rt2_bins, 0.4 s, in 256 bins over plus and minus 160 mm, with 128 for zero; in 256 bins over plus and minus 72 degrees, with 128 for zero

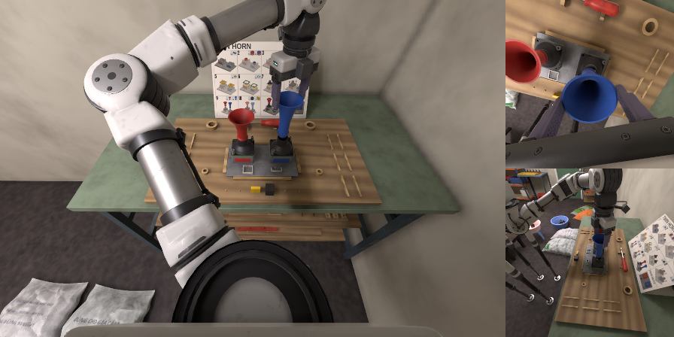R 718 -99 1123, 0 0 -100, 50 -87 0, 78. Base. Head 0 52. Camera 245 0 1424, 61 0 -79, 0 -100 0

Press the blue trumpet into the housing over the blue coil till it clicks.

0 129 125 121 128 128 128 115 128 128 128 128 128
